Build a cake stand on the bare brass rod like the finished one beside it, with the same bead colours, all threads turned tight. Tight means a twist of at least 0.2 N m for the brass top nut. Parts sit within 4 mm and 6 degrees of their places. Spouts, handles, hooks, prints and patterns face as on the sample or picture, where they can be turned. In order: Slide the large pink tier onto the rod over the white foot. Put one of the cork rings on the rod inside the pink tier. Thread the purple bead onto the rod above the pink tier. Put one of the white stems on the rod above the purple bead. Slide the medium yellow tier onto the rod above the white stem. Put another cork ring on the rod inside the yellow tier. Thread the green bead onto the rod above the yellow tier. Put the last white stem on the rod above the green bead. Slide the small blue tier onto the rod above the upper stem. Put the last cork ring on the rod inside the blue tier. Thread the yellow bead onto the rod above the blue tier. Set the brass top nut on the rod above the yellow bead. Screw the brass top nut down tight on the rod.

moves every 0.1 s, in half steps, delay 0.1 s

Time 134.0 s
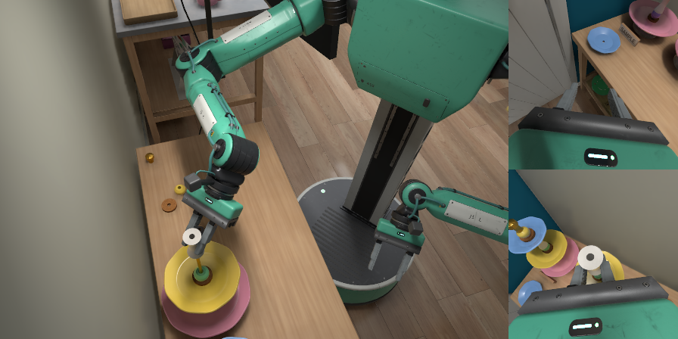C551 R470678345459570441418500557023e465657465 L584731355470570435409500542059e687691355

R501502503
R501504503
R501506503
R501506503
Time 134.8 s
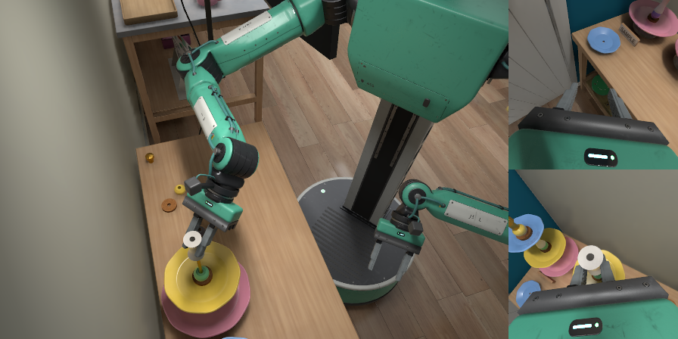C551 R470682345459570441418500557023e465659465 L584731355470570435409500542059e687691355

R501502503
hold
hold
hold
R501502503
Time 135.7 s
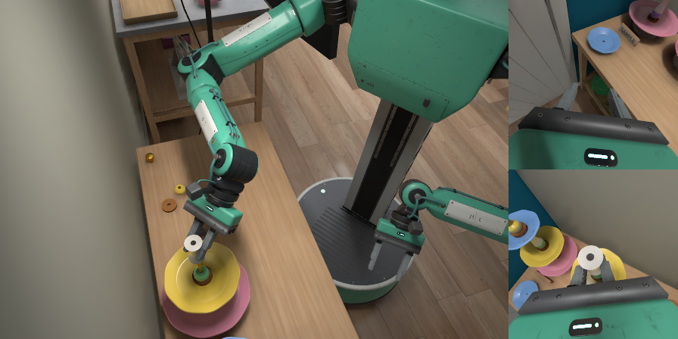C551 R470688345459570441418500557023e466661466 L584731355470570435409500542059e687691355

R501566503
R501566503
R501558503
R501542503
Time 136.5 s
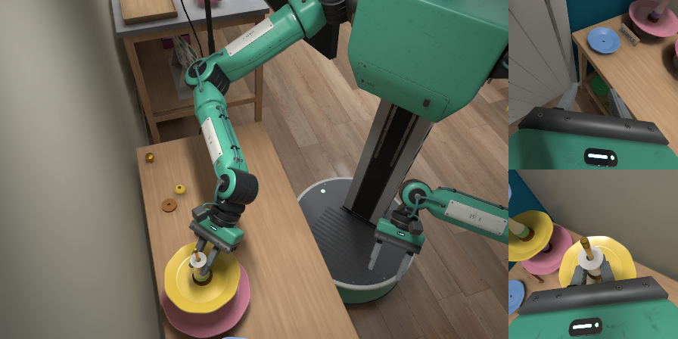C551 R470706345459569441418500557023e469669468 L584731355470570435409500542059e687691355

hold
R500498500500500500500
hold
hold
hold
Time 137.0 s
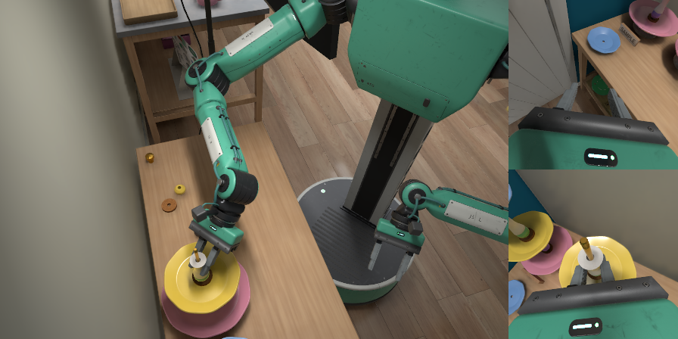C551 R470706345459569440418500557023e469669468 L584731355470570435409500542059e687691355

hold
hold
hold
hold
hold
R502498501500500500529
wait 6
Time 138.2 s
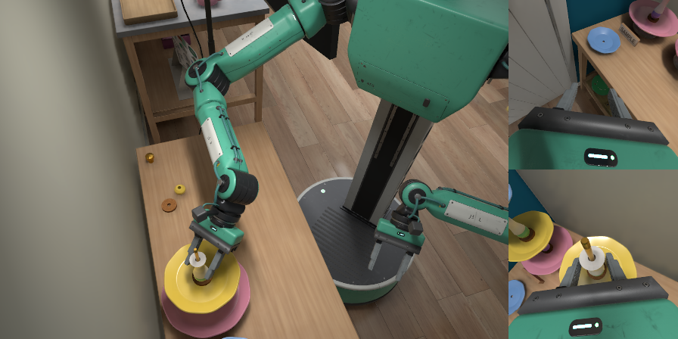C551 R470706345459569440418500557052e469669468 L584731355470570435409500542059e687691355

hold
R502498505
R504498509
R507494513503500499500
R511484517
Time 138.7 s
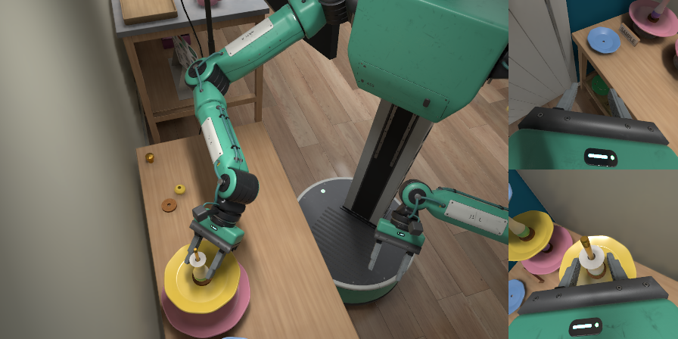C551 R470706345459569440418500557052e469669469 L584731355470570435409500542059e687691355

R518476521498500499500
R525476526496500498500
R536484526494502495468
R551496520490502488500
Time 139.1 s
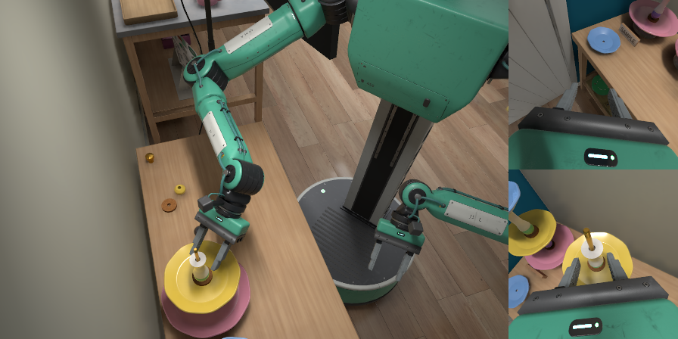C551 R474702350460569440418501557052e468668472 L584731355470570435409500542059e687691355

R566514512486504484500
R580530507482504479500
R590540504480504474500
R596544502479504471500
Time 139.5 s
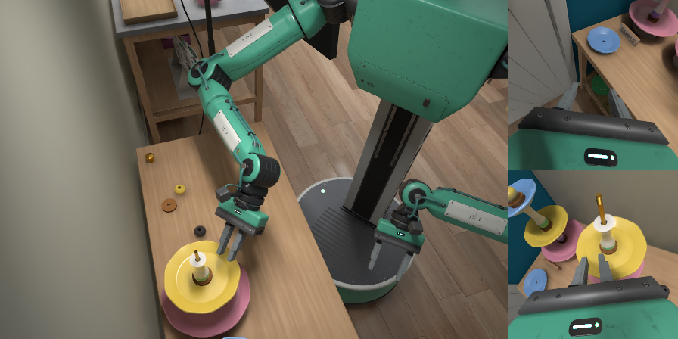C551 R490706353468567433421520558020e472678475 L584731355470570435409500542059e687691355

R595548500480504469500
R595548495482504466500
R591548489483504464500
R587548480484504465500
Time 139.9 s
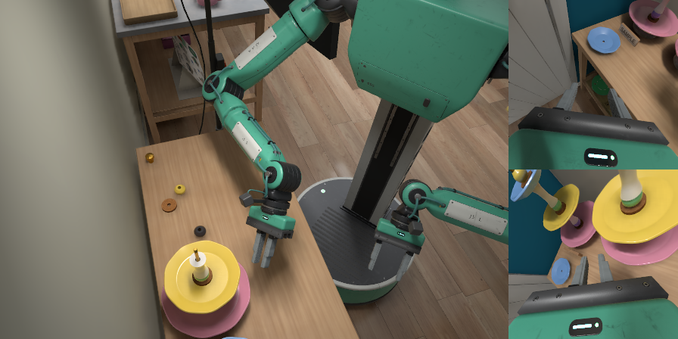C551 R511716352481563425432547556020e483691477 L584731355470570435409500542059e687691355

R581548465485502463500
R574548453488502462500e561546478
R570548444491500461500e560538466
R566546437493500461500
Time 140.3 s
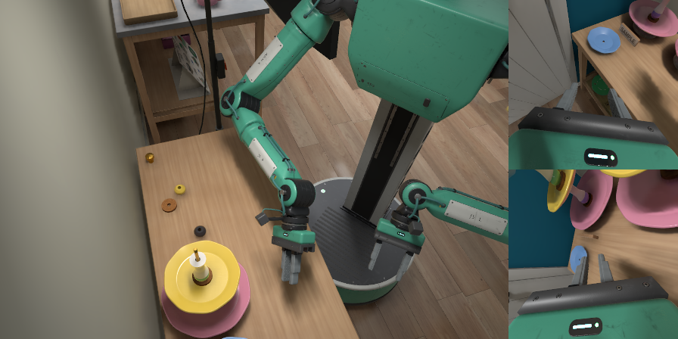C551 R528728343497558419450569552020e496701473 L584731355470570435409500542059e687691355

R564546437494500459500
R562544437496500460500
R555540445498500465500
R546532454500500470500
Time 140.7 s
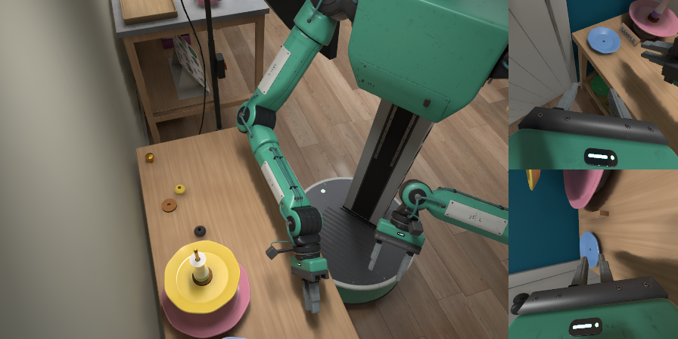C551 R542738329514554417473583549020e506704462 L584731355470570435409500542059e687691355

R533522467502500479500
R520512479501500485500
R510508489
hold
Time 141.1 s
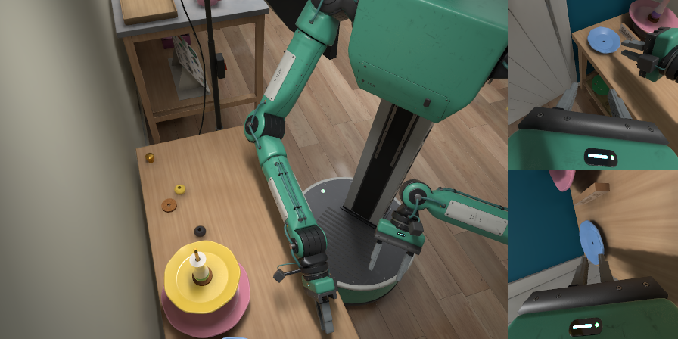C551 R548743322522552417486586550020e509703456 L584731355470570435409500542059e687691355

R499498502500500500500
hold
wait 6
R499502502
R501508498
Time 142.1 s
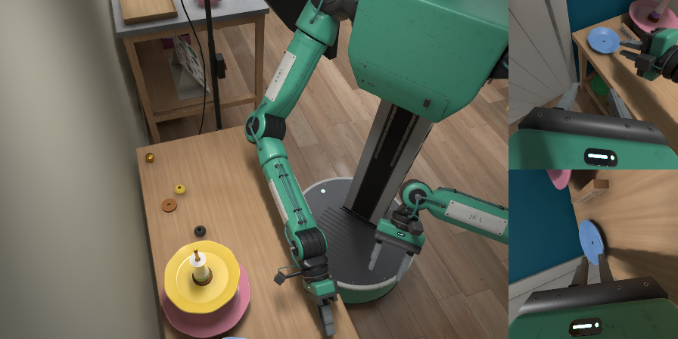C551 R548743321522552417486586550020e510703455 L584731355470570435409500542059e687691355

R502516492
R503522486
R504524484
R503524486
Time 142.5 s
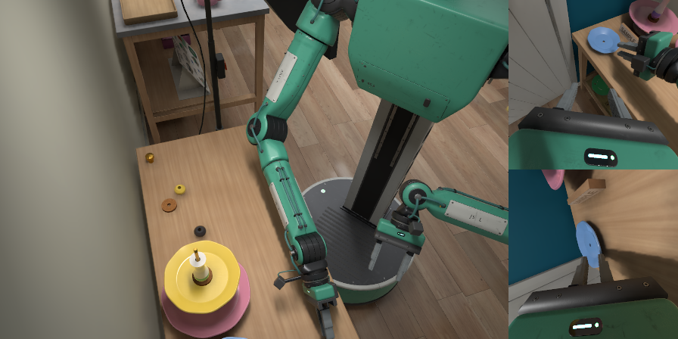C551 R549747319522552417486586550020e511703453 L584731355470570435409500542059e687691355

R502518492
R502510496
R500504500
hold
